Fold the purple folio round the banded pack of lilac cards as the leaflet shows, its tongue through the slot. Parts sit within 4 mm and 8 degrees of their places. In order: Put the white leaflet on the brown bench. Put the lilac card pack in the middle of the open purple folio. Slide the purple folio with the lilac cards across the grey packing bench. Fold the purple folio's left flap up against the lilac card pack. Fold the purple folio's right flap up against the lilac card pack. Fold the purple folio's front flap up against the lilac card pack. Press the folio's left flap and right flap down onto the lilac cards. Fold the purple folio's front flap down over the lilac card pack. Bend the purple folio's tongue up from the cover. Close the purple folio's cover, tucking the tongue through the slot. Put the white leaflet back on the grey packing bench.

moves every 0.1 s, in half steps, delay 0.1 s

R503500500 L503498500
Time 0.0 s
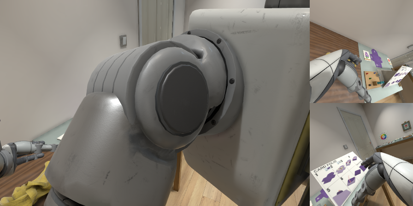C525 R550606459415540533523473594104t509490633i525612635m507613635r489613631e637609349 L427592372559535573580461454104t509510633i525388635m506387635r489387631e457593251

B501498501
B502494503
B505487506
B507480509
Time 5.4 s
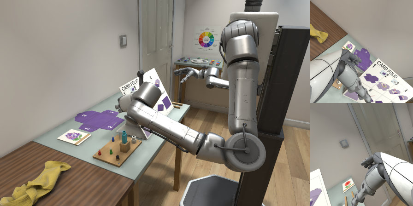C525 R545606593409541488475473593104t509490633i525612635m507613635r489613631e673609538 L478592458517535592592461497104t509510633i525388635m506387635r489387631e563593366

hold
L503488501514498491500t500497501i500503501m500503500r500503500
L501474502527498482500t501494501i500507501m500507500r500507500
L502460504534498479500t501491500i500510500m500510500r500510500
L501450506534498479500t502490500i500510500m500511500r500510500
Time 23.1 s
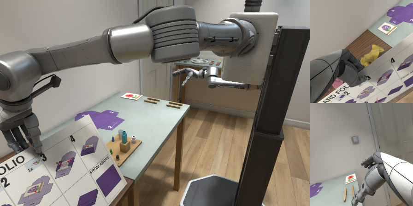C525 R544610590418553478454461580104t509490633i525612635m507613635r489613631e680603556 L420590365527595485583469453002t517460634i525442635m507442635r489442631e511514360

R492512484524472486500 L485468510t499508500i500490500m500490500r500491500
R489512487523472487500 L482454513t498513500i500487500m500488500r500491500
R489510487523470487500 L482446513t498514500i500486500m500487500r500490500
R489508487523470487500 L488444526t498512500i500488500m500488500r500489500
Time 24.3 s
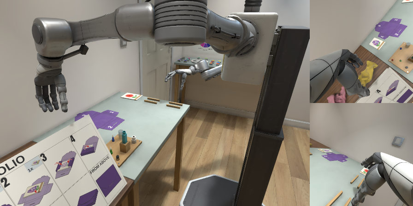C525 R536617581452584474412455517104t509490633i525612635m507613635r489613631e666575613 L425573398516596477575473440076t511496634i525404635m507404635r489404631e514506359

R478498486524472486500e414422575 L548492608498536514500t498511499i499491500m500489500r500490500
R478498486523472487500e411426563 L548490608501536515500t499507499i499493500m500490500r500491500
R478498486523472487500 L550490607503536514500r500493500e490502507
R477496485523472487500 L550490607502536513500i500496500r500496500
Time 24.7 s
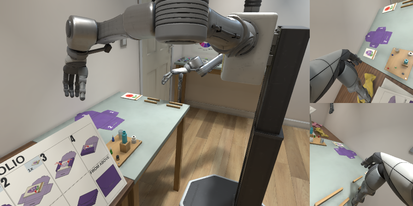C525 R532618579465592482407463492104t509490633i525612635m507613635r489613631e649560627 L434572420500596473560478423102t509510633i525391635m507390635r489391632e515505359

R475496481523472487500 L549492605502536513500
R475498481519478489500 L540500605503536514500
R478500477510488493500 L524516600504536513500
R484504477 L500538587504536513500
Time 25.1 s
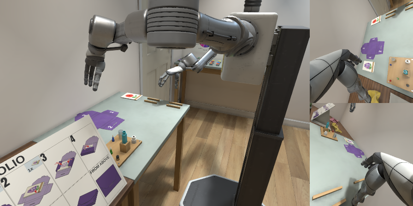C525 R527618576476597491408474470104t509490633i525612635m507613635r489613631e631548634 L442571442484595475540483410104t509510633i525389635m507387635r488387632e511508361

R488504479 L470562561506538513500
R491502486 L448580539507538514500
L438588523507536514500
L436588520507536514500
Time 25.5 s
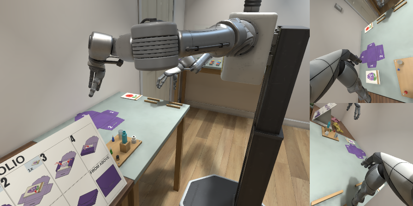C525 R524619572478597492408476468104t509490633i525612635m507613635r489613631e625550634 L435584458468594486513490401104t509510633i525389635m507387635r488387632e502521367

L434586521507536514500
L434588521509538514500
L433588522509538514500
L432586520509536514500
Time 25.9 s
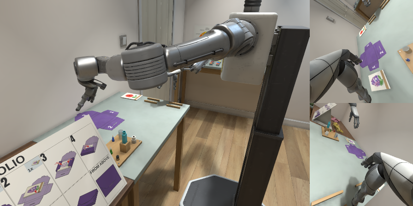C525 R524619572477597492408476468104t509490633i525612635m507613635r489613631e625550634 L422600462459591499491494401104t509510633i525389635m507387635r488387632e496534375

L432586520510536511500
L436582520510534511500
L442576522507526510500
L450566520503516507500
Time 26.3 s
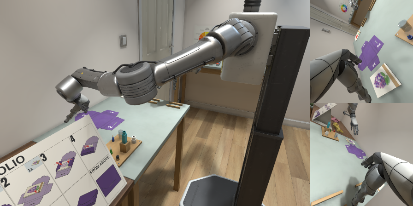C525 R523619572477597492408476468104t509490633i525612635m507613635r489613631e626550634 L406620468454587518464501407104t509510633i525389635m507387635r488387632e490549390

L460548515502508504500
L476530510
R504498498 L490512503
hold
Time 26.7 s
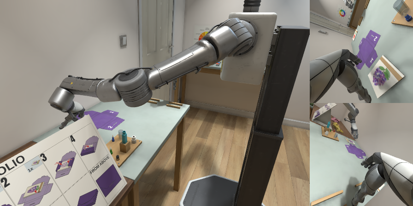C525 R523619572477597492408476468104t509490633i525612635m507613635r489613631e626550634 L399630471454586522459502409104t509510633i525389635m507387635r488387632e486558406

L501496497
hold
hold
Rt500501500i500502499
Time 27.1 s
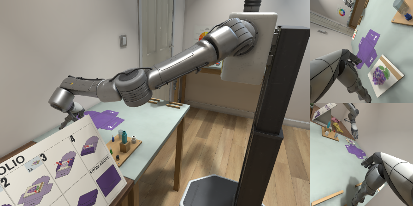C525 R524619572477597492408476468104t509490633i525612635m507613635r489613631e626550634 L399630471453586522459501409104t509510633i525389635m507387635r488387632e486559407

Rt502515504i501507497m500507499r500502499
Rt509554503i502524488m499522496r498512496
Rt516588488i503537476m499541485r496528487
Rt518593469i503534474m498538482r494534481
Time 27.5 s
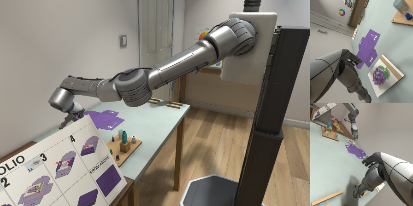C525 R524619572477597492408476468091t513521638i526628628m506627633r488620629e626550634 L399630471453586522459501409104t509510633i525389635m507387635r488387632e486559406

Rt514567464m499529480r495524485
Rt508535473m499513489r497512490
Rt503511490i500501499m500507493r498505496
Rt500501499i501494506m500485512r499496503
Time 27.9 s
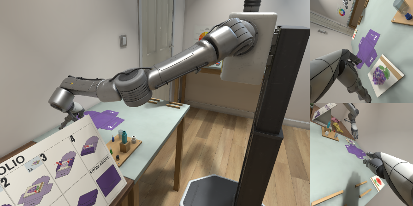C525 R524619572477597492408476468040t530603603i529655606m505664612r482650611e626550634 L399630471453586522459501409104t509510633i525389635m507387635r488387632e486559406

Rt499494502i502481516m500425523r502454520
Rt498487500i503475519m501385489r506402501
Rt498484499i502474517m501402447r507400458
Ri501482510m501452436r506437435
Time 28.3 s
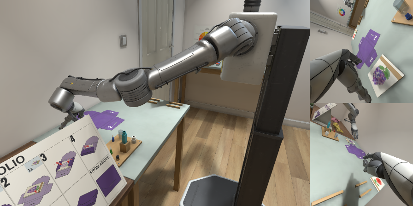C525 R524619572477597492408476468000t529596603i531634623m505567623r485578626e626550634 L399630471453586522459501409104t509510633i525389635m507387635r488387632e486559406

Rt499494499i500489506r503482455
Rt500497500r501499484
Rt499498502m500500495r500501493
Rt500498501m500500497
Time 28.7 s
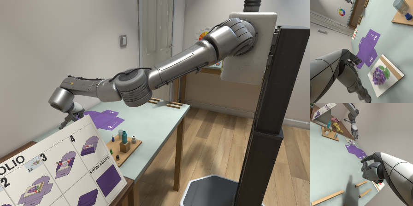C525 R524619572477597492408476468000t527587602i531619631m505543572r490540568e626550634 L399630471453586522459501409104t509510633i525389635m507387635r488387632e486559406

Rt500499500 Li498498499m499514500r500505501
Li495498499m498541489r499530498
Li493498499m499559464r500564474
Li494498499m501549448r500561451
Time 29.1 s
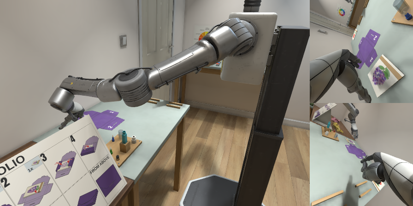C525 R524619572477597492408476468000t527586602i531619631m505543570r489541563e626550634 L399630471453586522459501409091t509510633i521390635m505416630r488406632e486559406

Lm502524458r503535446
Lm501506479r502510467
Lm500501494
Lr500501494
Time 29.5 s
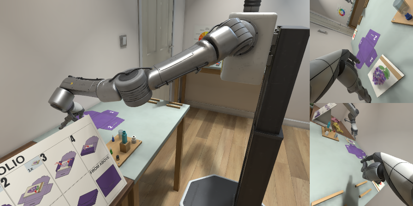C525 R524619572477597492408476468000t527586602i531619631m505543570r489541563e626550634 L399630471453586522459501409074t509510633i516388634m507453582r489457576e486559406

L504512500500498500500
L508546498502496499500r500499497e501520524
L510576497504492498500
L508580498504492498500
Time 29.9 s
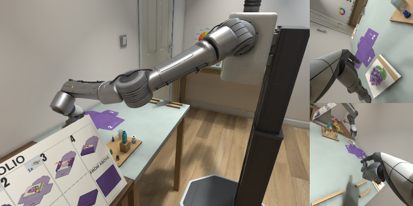C525 R524619572477597492408476468000t527586602i531619631m505543570r489541563e626550634 L399636471453586522461502408073t509510633i516388634m506453581r489457571e486560408

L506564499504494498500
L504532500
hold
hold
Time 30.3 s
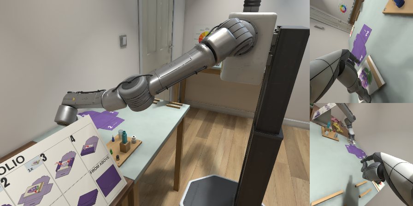C525 R524619572477597492408476468000t527586602i531619631m505543570r489541563e626550634 L400647471454586522464504407073t509510633i516388634m506453581r489457572e487567415

hold
hold
L480494501499498503500
L460494504
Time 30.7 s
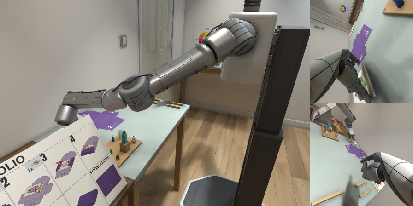C525 R524619572477597492408476468000t527586602i531619631m505543570r489541563e626550634 L400647471454586522464504407073t509510633i516388634m506453581r489457572e487567415

L472496507500498500500
hold
hold
hold
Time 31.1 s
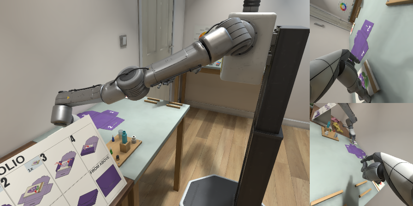C525 R523619572477597491408476468000t527586602i531619631m505543570r489541563e626550634 L394647472453586521465504406073t509510633i516388634m506453581r489457572e483563430

hold
hold
L505496502 B502500501
B511502501
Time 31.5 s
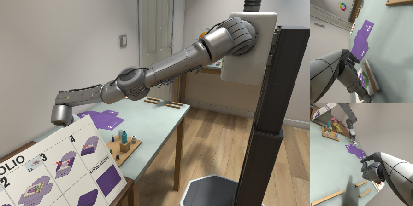C525 R524619572477597492408476468000t527586602i531619631m505543570r489541563e626550634 L394647471453586521465504406073t509510633i516388634m506453581r489457572e483563430

B523505502
B532507502
B534507502
B528505502
